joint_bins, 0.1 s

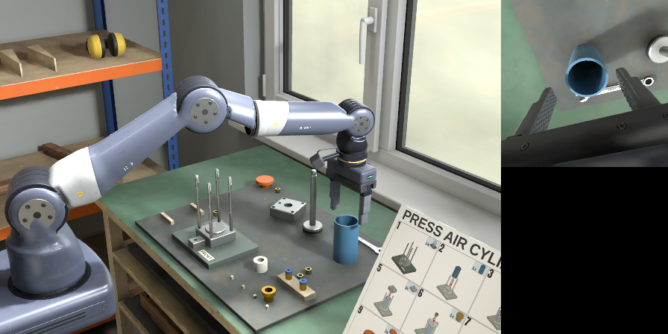R joints 19 69 28 0 84 -20, 684 -210 137, -1 1 -100, -3 100 1, 79. Torso joints 471. Base. Camera -233 -1166 826, 52 76 -40, 82 -57 -2

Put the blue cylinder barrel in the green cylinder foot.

128 128 129 128 128 128 183 128 128 128 128
